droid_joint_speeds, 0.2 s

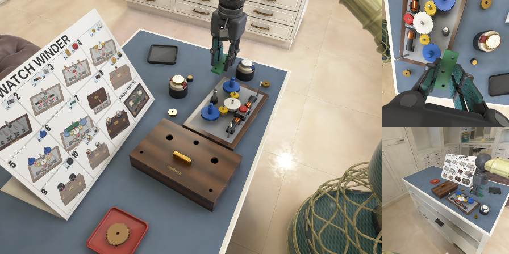R joints 123 49 76 106 113 95 -5, 684 -219 108, 1 0 -100, 87 -50 0, 29. Torso joints 406. Base. Camera 768 517 653, 0 -65 -76, -100 -4 3

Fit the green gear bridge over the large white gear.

[0.01, -0.33, 0.11, 0.04, 0.14, -0.06, 0.37, 0.86, -0.002, 0.000, 0.000, 0.00]
